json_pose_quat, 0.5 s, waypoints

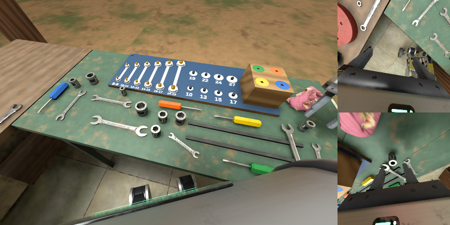R 212 -501 68, -21 30 -93, -82 -57 0, 48. L 328 406 216, 0 0 -100, 0 -100 0, 110. Base. Head -12 55. Camera 110 -15 387, 56 -12 -82, -21 -98 0
{"right": {"position": [0.212, -0.501, 0.068], "rotation": [0.087, -0.869, 0.458, 0.165], "gripper": 0.048}, "left": {"position": [0.328, 0.406, 0.216], "rotation": [0.000, 1.000, 0.000, 0.000], "gripper": 0.110}, "base": [0.000, 0.000, 0.000], "head": [-0.210, 0.961]}

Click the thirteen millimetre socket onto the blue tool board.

{"right": {"position": [0.212, -0.501, 0.026], "rotation": [0.092, -0.869, 0.457, 0.167]}}
